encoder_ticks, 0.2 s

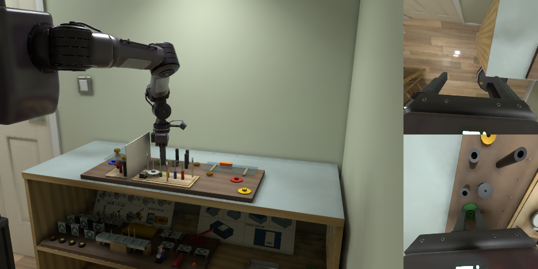R joints 84 25 -117 61 -61 9 19, 580 -219 35, 0 0 -100, -94 -34 0, 19. L joints 142 57 -147 93 -78 25 115, 481 421 290, 0 0 -100, 0 -100 0, 110. Torso joints 838. Base. Camera -648 -799 497, 92 31 -25, 32 -95 0
3006,2334,717,2738,1352,2151,2265,19,3660,2695,372,3103,1161,2329,3357,110,838,0,0,2048

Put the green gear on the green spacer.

3005,2334,717,2737,1352,2151,2264,0,3660,2695,372,3103,1161,2329,3357,110,838,0,0,2048
